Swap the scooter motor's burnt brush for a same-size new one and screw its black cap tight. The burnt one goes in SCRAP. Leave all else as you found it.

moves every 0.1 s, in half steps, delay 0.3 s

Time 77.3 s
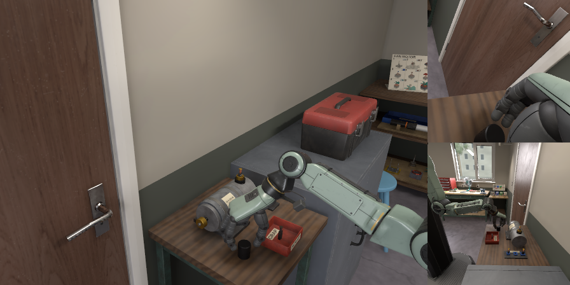C525 R521662426501600500400501495045t520525648i531588650m508590649r487549579e611614372

hold
Rt500502500i500497500m500498500
Rt500506500i500495500m500495500
Ri500495500m500495500
Rt500505500i500494500m500495500
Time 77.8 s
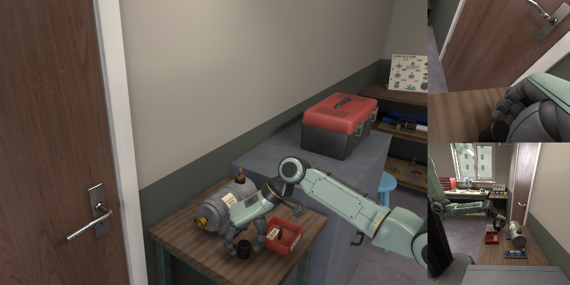C525 R521666426501600500400500495046t519524649i531589650m508590650r487548580e612614371

Rt500505500i500495500m500495500
Rt500505500i500495500m500495500
Rt500502500m500495500
Rt500500499i500499500m500495500
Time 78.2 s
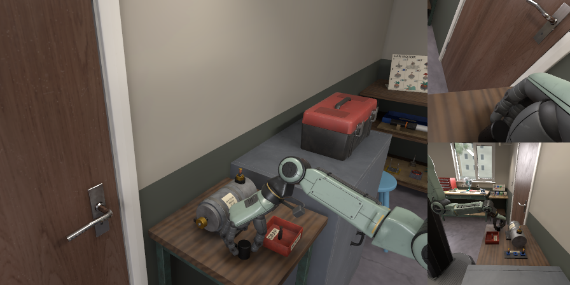C525 R521666426500600500400500496034t520530649i531582650m508584650r487548580e612614371

Rt501513497i499494498m500495498r500500499
Rt502526492i499488496m500491495r500500496
Rt502528491i498488496m500490495
Rt502524493m500491496r500500496
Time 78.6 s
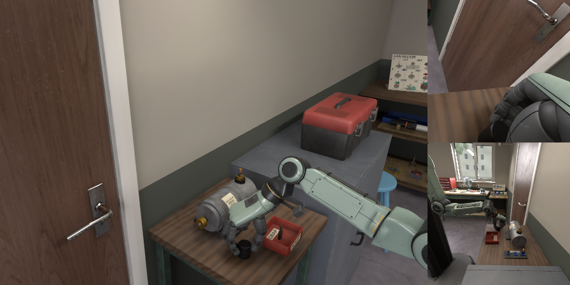C525 R521665426500600500400500496030t519530649i531580650m508579650r487548580e612614371

Ri498488497m500490496r500500497
Rr500500497
Rt503523493r500501497
R500498500
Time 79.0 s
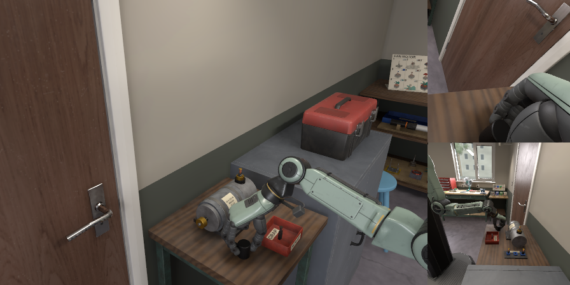C525 R521666426500600500400500496027t519534648i531579650m508579649r487548575e612614371

R500488500t504523493r500501497e502492499
R500474500e502474499
R500462500r500501497e502462499
R500460500e502460499
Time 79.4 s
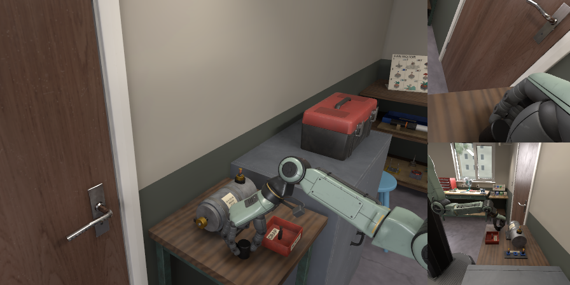C525 R521665426501600500400501496027t519534648i531579650m508579649r487549572e612614371

R500468500e502466499
R500484500r500501499e502480499
R500496500
hold
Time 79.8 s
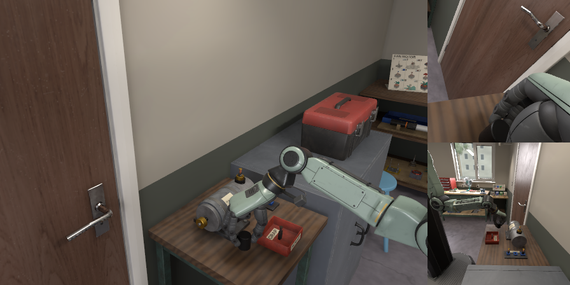C525 R521657426500600500400500496027t519534648i531579650m508579649r486550568e612607371

R500498500
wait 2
R504488509501496502500
R508470521501490502500
R513450536500484500500
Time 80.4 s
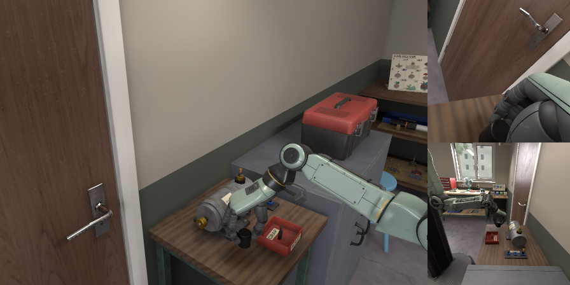C525 R521656426500600500400500496027t519534648i531579650m508579649r486551568e612605371

R518436547499478498500t504525492i498487496m499489496
R518428556499474498500t504527492i498486496m499488496
R516426561500472500500t504530490i498484495m499487495
R512432567500470500500t504532489i497483495m499486495
